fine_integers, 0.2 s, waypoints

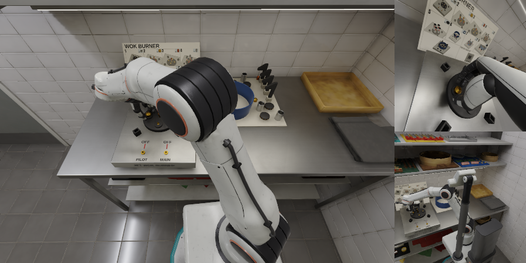R 613 333 104, 0 0 -100, 85 -52 0, 36, tips 19 37 176, 35 94 178, 9 94 179, -14 60 84, -31 57 76. Base. Camera 16 151 711, 60 -6 -80, -10 -100 0
61257,33298,10380,27428,15315,-12,3587,1916,3724,17648,3468,9435,17799,927,9446,17852,-1435,5993,8414,-3119,5726,7555,0,0,0

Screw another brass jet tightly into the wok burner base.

61271,33328,10404,27427,15319,-8,3505,2110,3835,17647,3395,9516,17796,866,9475,17783,-1435,5693,9014,-2919,5426,8055,1,-1,0
